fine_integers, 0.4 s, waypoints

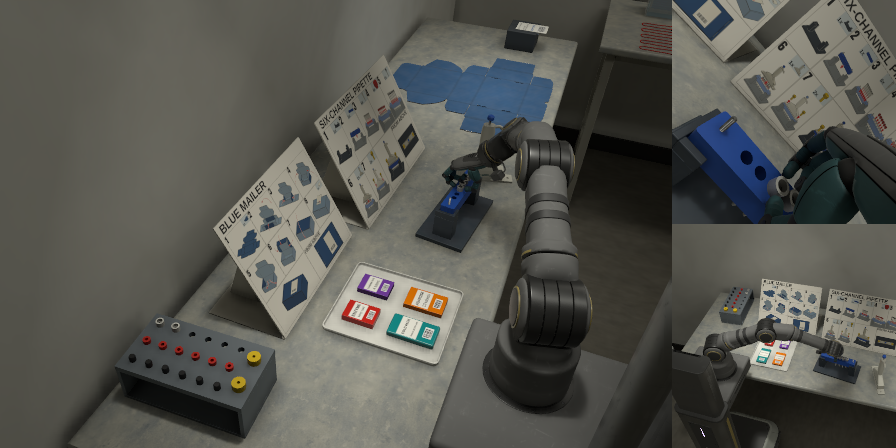R 310 -527 100, 1 -7 -100, 99 -12 2, 12, tips 14 22 90, 14 56 92, 5 37 62. Base. Camera 104 736 991, 30 -72 -63, -92 -40 2
31027,-52668,9991,23052,20484,-525,1189,1445,2203,9022,1426,5647,9174,537,3656,6153,0,0,0

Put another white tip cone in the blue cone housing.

31112,-52528,10817,23050,20482,-527,1185,1453,2211,9022,1414,5647,9167,537,3647,6217,-3,1,1
